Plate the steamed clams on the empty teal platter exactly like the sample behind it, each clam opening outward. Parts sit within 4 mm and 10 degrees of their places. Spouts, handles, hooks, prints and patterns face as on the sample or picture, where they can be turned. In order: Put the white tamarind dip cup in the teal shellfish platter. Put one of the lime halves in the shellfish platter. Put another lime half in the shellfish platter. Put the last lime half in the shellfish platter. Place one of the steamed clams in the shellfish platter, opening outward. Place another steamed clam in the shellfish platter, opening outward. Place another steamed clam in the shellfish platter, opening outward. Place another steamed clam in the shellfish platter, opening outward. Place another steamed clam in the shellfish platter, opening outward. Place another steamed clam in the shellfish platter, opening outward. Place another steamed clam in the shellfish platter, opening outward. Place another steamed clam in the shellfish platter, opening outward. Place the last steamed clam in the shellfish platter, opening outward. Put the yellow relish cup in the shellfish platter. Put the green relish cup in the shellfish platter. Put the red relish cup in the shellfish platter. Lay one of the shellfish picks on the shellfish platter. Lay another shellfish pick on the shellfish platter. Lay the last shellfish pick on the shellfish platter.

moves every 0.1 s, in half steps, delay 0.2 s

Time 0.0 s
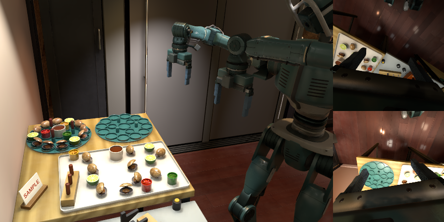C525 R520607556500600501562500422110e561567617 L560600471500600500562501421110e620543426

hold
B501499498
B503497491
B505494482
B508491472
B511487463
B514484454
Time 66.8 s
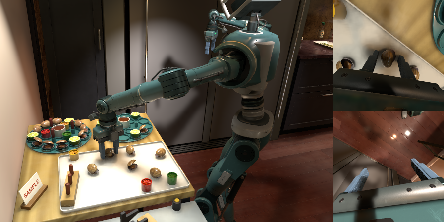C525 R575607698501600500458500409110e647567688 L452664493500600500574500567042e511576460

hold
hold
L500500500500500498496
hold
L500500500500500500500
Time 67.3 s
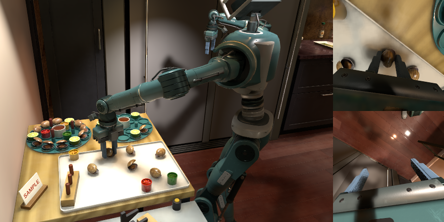C525 R575607698501600500458500409110e647567688 L452664493500600500574500567035e511576460

hold
hold
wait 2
L500480500
L501458504
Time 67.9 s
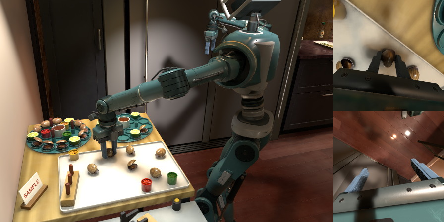C525 R575607698501600500458500409110e647567688 L452664493500600500574500567035e511576460

L508436527
L519428550500504500500
L528440576
L534462592500504500500
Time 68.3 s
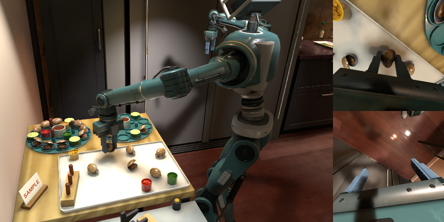C525 R575607698501600500458500409110e647567688 L454655496500600500574500567035e513573458

L538482603500506498500
L540492605500506498500e464482541
L540500605500504500500e461484546
L540500605500504500500e459490552
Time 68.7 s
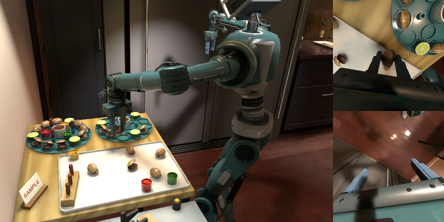C525 R575607698501600500458500409110e647567688 L460647513500600500576500565035e510572461

L542504606502506500500e458496560
L540504605502506500500e458496568
L540504605500504500500e458494575
Re500504500 L540504605500504500500e461496579
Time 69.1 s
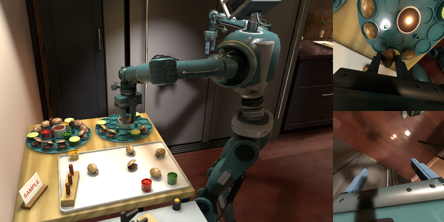C525 R575607698501600500458500409110e648566688 L469648538500600500579500561035e499569476

L538510603502504500500e467498583
L537518597502504500500
L528524574500504500500
L518530547
